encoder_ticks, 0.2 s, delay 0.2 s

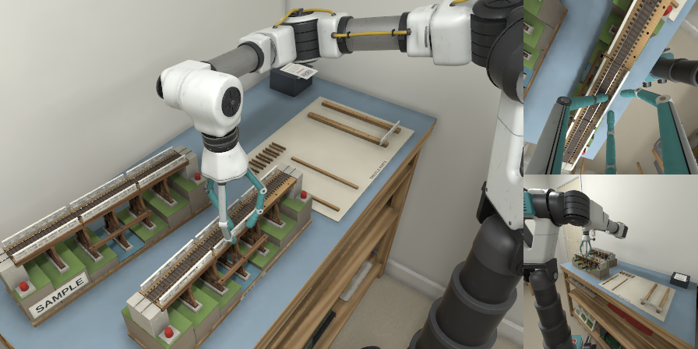R joints 71 39 -72 94 -99 97 95, 496 -112 165, -8 5 -100, -72 68 9, 33, tips 0 -13 199, 25 14 200, -24 14 200. Torso joints 485. Base. Camera 500 480 817, -7 -75 -66, -100 9 0
2851,2494,1232,3115,917,3153,3133,33,0,-13,199,25,14,200,-24,14,200,485,0,0,2048

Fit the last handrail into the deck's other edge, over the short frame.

2862,2519,1244,3147,935,3171,3141,37,0,-18,201,25,14,199,-24,14,200,485,0,0,2048
